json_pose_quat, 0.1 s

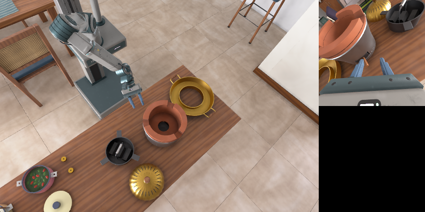R 639 -41 108, 75 -12 -65, -42 -85 -33, 48. Base. Camera 1070 -340 1143, -30 34 -89, 65 76 7
{"arm": {"position": [0.639, -0.041, 0.108], "rotation": [0.059, -0.867, 0.271, -0.414], "gripper": 0.048}, "base": [0.000, 0.000, 0.000]}

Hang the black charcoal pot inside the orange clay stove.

{"arm": {"position": [0.622, -0.066, 0.122], "rotation": [0.074, -0.844, 0.348, -0.400]}}
